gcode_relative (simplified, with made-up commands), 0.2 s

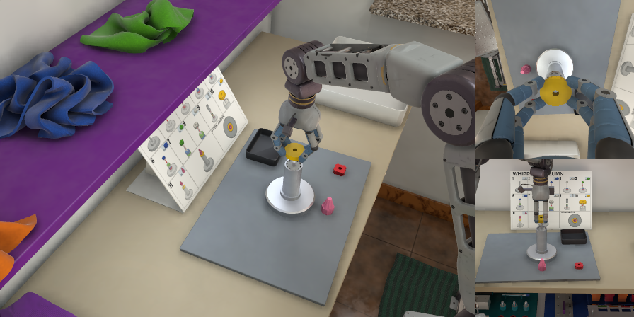R 690 -403 1040, 0 0 -100, 97 -24 0, 32, tips 19 -23 147, 18 25 147, -18 26 147, -18 -23 146. Base. Camera 669 422 1821, 14 -69 -71, -98 -19 -1

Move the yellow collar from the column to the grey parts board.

G91 G1 X-2.8 Y12.3 Z19.4 A0.0 B0.0 C0.0 S16.8
